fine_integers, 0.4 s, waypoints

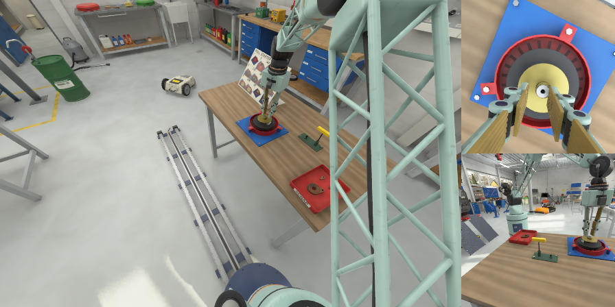R 817 496 121, 0 0 -100, 14 99 0, 31. Base. Camera 43 253 696, 52 34 -78, 55 -83 0
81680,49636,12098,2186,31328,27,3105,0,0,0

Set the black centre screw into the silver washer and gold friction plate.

83661,40654,13448,-4440,31122,29,1806,-15,-12,-3
